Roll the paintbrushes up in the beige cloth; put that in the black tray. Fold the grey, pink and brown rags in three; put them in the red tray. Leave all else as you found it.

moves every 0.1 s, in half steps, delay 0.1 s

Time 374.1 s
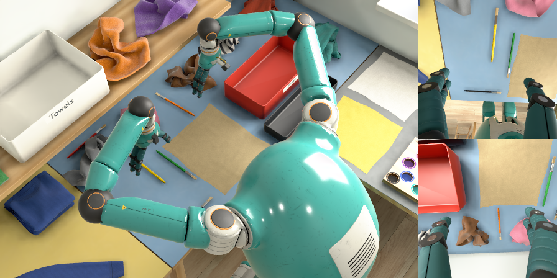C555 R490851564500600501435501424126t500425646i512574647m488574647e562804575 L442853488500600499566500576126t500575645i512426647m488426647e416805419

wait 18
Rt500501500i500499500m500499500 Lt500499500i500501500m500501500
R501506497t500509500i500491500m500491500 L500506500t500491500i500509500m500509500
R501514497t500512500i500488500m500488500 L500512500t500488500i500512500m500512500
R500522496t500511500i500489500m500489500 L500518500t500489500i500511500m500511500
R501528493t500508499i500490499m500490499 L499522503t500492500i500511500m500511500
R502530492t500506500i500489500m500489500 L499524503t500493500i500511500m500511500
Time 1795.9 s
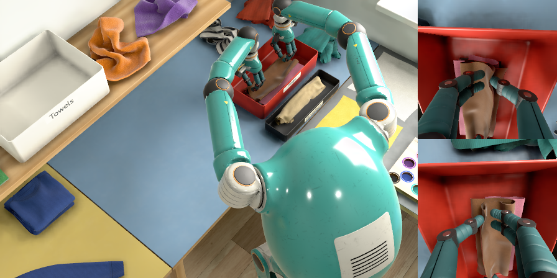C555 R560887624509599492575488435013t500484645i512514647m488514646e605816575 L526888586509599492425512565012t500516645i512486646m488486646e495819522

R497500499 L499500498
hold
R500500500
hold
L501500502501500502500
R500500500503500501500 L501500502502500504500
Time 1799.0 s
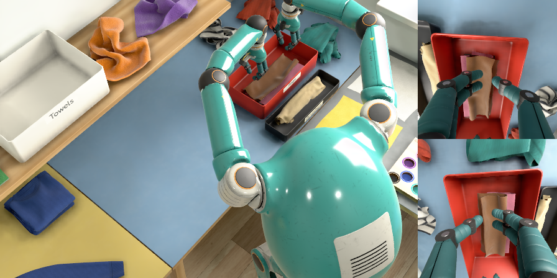C555 R561868623499600501575501434016t500483645i512516647m488516646e617804573 L527868586499600501425499566015t500517645i512484647m488484647e493805519

R503474496 L503476496
R503482496499500498500 L503484496
R501492497 L502490499
hold
hold
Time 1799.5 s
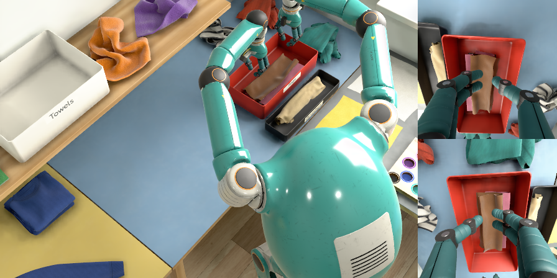C555 R562864622500600500575500434016t500483645i512516647m488516646e617803573 L528864585500600500425500566015t500517645i512484647m488484647e493803519

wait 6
R503508501t500498500i500502500m500502500 L502510499t500502500i500498500m500498500
R503520501t500495500i500504500m500504500 L502520499499500498500t500504500i500496500m500496500
R504532500i500504500m500504500 L503530496t500505500i500495500m500495500
R504538500497500499500t500496500i500504500m500504500 L503538496497500499500
R506540499t500496500i500505500m500505500 L503542496t500505500i500495500m500495500
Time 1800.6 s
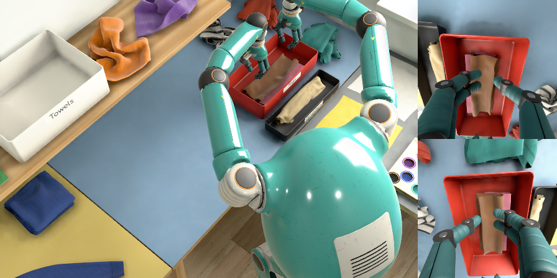C555 R562869622500600500575500434023t500479645i512519647m488519646e618805574 L528869585501600500425501566023t500521645i512480647m488480647e492806519

R504542500t500496500 L505542497
R506542499t500496500i500504500m500504500 L504542495t500505500i500495500m500495500
R504542498t500497500i500503500m500503500e500512504 L503544496499500498500
R502542499499500498500e494510501 L502542499t500503500i500497500m500497500
R500542500 L502542499
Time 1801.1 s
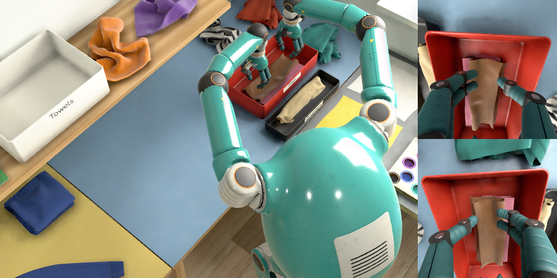C555 R563880622501600499576499434034t500474645i512525647m488525647e618809574 L529881584501600498425502566035t500527646i512474647m488474647e492812520

R502536499i500501500 L500534500
R502524499 L500524500
R500512500 L500510500
hold
hold
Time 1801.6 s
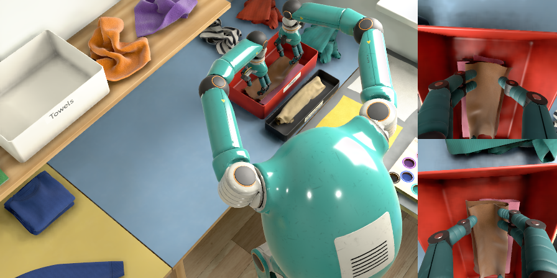C555 R564887622501600499576498435036t500473645i512526647m488526647e617812575 L529888584501600499425502566038t500528646i512473647m488473647e492815521

L500500500
Rt500499500i500501500m500502500 Lt500501500i500499500m500499500
R502502499 L502504499
R502506499t500498500i500502500m500502500 L502506499t500501500i500498500m500498500
R501508497t500498500 L502508499t500501500
R501508497t500497500i500503500m500502500 L500508500t500502500i500498500m500498500
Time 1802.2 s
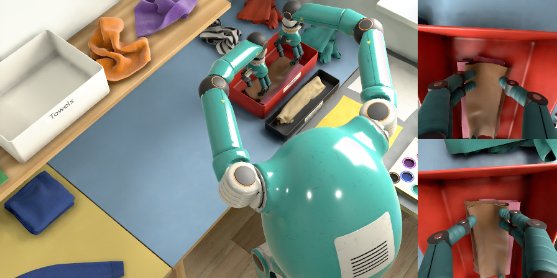C555 R564888622501600499576498435039t500471646i512528647m488528647e617812575 L530889583501600499425502566040t500529646i512472647m488472647e492815521

R504508498t500498500i500502500 L502508499
R504508498t500498500i500502500m500502500 L502506499
R504508498 L502506499t500501500i500499500m500499500
R502510499t500498500i500502500m500502500 L502508499t500501500i500498500m500498500
R502510499m500502500 L502508499500498500500
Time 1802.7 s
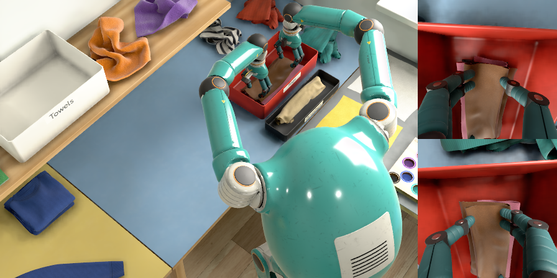C555 R565890621501600499576498435044t500469646i512530647m488530647e618813575 L530891583501600498425502566044t500531646i512470647m488470647e492816521

R501508497501500502500 L500508500t500501500i500499500
R502508499 L500508500
R500508500 L500508500
R500508500 L500508500
R500508500 L500510500
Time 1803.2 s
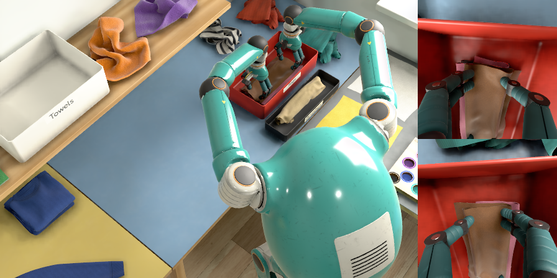C555 R565893621500600499576499435046t500468646i512531647m488531647e619814575 L530893583501600499424502565045t500532646i512469647m488469647e492817521

R500508500 L500510500
R500510500 L500510500
R500512500 L500510500
R500512500t500499500 L500510500
R500500500i500501500 L500498500
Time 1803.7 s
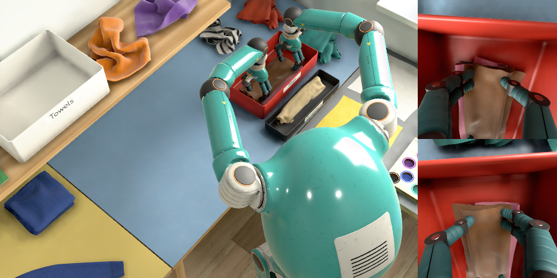C555 R565894621500600499576499435046t500468645i512531647m488531647e619815575 L530895583502600499424502565046t500532646i512469647m488469647e493819521

Rt500498500
hold
hold
hold
Rt500499501m500501500
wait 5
R498494501 L500496500
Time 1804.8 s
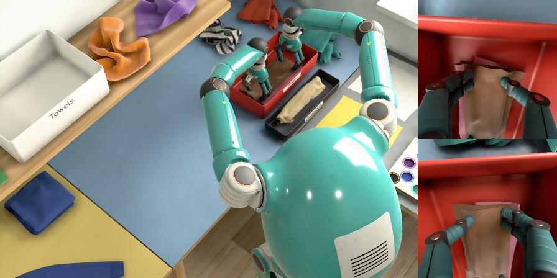C555 R565894621501600499576499435047t500468646i512531646m488531647e619815575 L530894583501600499424502565046t500532646i512469647m488469647e493819521

R498488501t500498500 L500488500501502502500
R500478500499500498500 L500478500
R500470500t500500499 L500472500
R500468500 L500468500
R500470500t500501500 L500468500
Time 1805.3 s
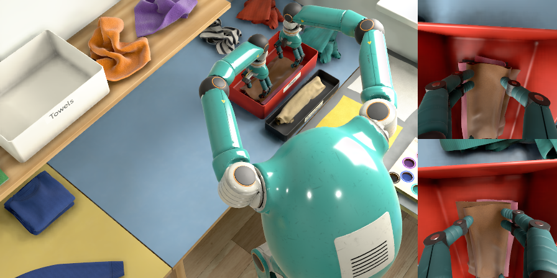C555 R565888621501600499576498435048t500467645i512532647m488532647e619812575 L530888583501600499425501566046t500532646i512469647m488469647e492815521

R500470500 L500468500
R500468500 L500470500
R500468500 L500470500
R500470500 L500470500
R500470500 L500468500
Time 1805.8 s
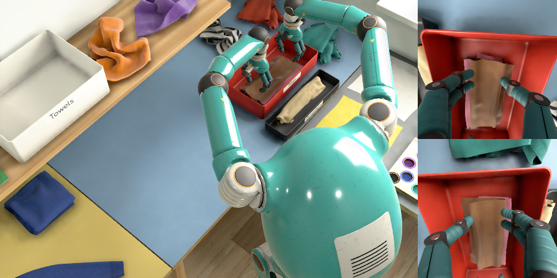C555 R565880621501600499576498435048t500467646i512532647m488532647e620808574 L530880583501600499425501566046t500532646i512469647m488469647e492810520

R500470500 L500468500
R500470500 L500470500
R500468500t500499500i500501500 L499470498t500501500i500499500m500499500
R500468500 L499470498
R502470499t500497500i500504500m500504500 L500470496t500504500i500496500m500496500
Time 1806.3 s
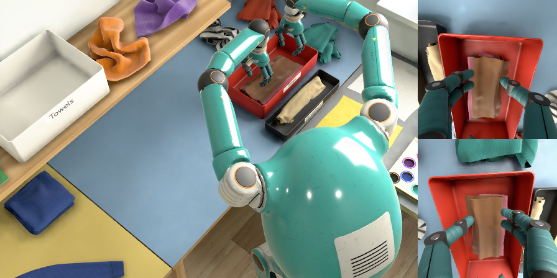C555 R565871621501600499576498435048t500467646i512532647m488532647e620805573 L530872583501600499425501566047t500532646i512469647m488468647e492806519

R503472501t500497500i500503500 L499472494
R504472500t500496500i500504500m500504500 L497472490t500504500i500496500
R506474499t500495500i500505500m500505500 L496472489t500505500i500495500m500495500
R507474501i500504500 L495472487m500496500
R507474501t500494500i500506500m500506500 L497474486t500506500i500493500m500493500
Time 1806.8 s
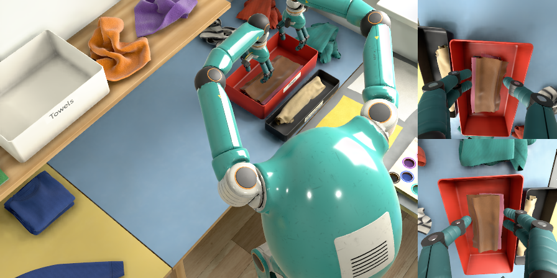C555 R566864621501600499575498434060t500461646i512538647m488538647e621802573 L529864580501600499425501566058t500539646i512463647m488463647e489801518

R505474502t500496500i500504500m500504500 L497472486t500503500i500496500m500496500
R506474499t500493500i500507500m500507500 L495472487t500507500i500493500m500492500
R506474499t500496500i500504500m500504500 L495474487t500504500i500497500m500496500
R504478500t500494500i500506500m500506500 L496480489500500500500t500507500i500494500m500494500
R503484501 L498486492t500504500
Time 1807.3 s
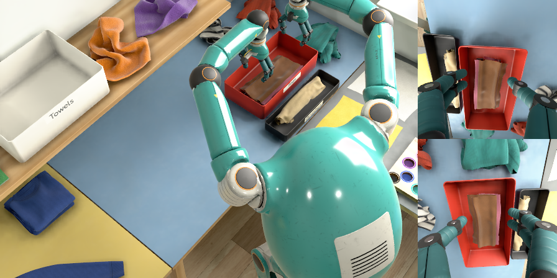C555 R567857621501600499575498434074t500454646i512545647m488545647e622799572 L528857577501600499425501566073t500546646i512456647m488455647e486797515

L498492496
hold
L500500500
hold
R502500499
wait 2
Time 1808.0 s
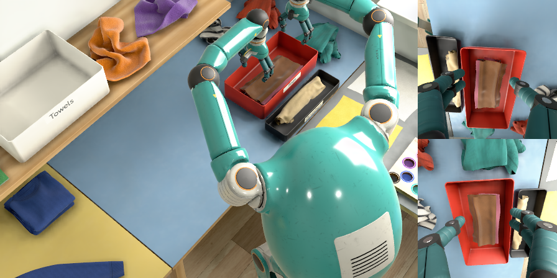C555 R568856621501600499575498434080t500451646i512548647m488548647e622799572 L528856576501600499425501566079t500548646i512453647m488453647e485796515

hold
hold
R503494496502502499500t500498500i500503500m500503500 L494496489500502500500t500503500i500497500m500497500
R504488491502504499500t500497500i500504500m500504500 L487488475500504500500t500504500i500496500m500496500
R509482484500506500500t500493500i500507500m500507500e518480490 L479480461502506499500t500507500i500493500m500493500
R512476480501508502500t500497500i500503500m500503500e524478489 L474476453500508500500t500503500i500497500m500497500
